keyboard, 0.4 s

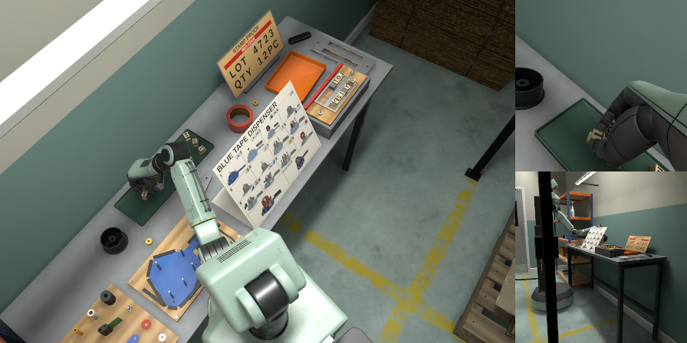R -418 1396 722, -9 98 -18, -94 -3 33, 4, tips 19 40 148, 21 71 150, 8 54 76, -13 51 67. Base. Camera 2296, -2 87 50, 100 2 0

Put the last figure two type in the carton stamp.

> a1 f11 s1 x4
